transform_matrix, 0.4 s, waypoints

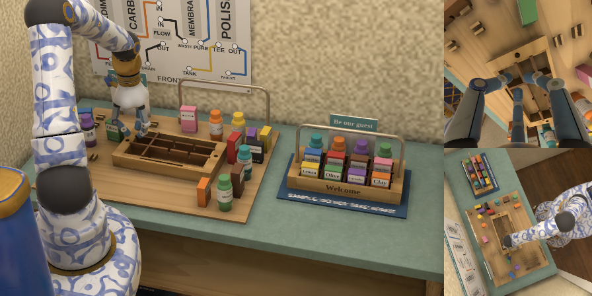R 516 54 100, 1 2 -100, 53 -84 -1, 24, tips 0 -20 147, 17 10 147, -18 10 147. Base. Camera -830 -599 1091, 78 24 -58, 27 -96 -3
matrix: 0.845 0.535 0.005 0.516 0.535 -0.845 0.016 0.054 0.013 -0.011 -1.000 0.100; gripper: 0.024; thumb: 0.000 -0.020 0.147; index: 0.017 0.010 0.147; middle: -0.018 0.010 0.147
base: 0.000 0.000 0.000

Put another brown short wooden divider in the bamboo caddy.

matrix: 0.373 0.928 -0.003 0.496 0.928 -0.373 0.014 0.094 0.012 -0.008 -1.000 0.099
